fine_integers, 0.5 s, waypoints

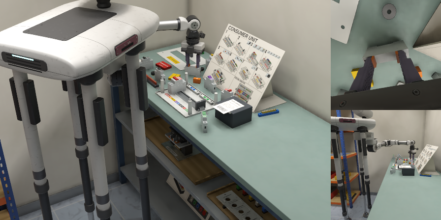R 796 -60 63, 1 0 -100, 9 -100 0, 44. Base. Camera -1208 -1036 1077, 75 43 -50, 48 -87 -3
79574,-5990,6282,31377,1368,92,4392,0,0,0

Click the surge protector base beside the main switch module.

76966,-6509,12166,31228,3342,102,3537,-7,-6,0
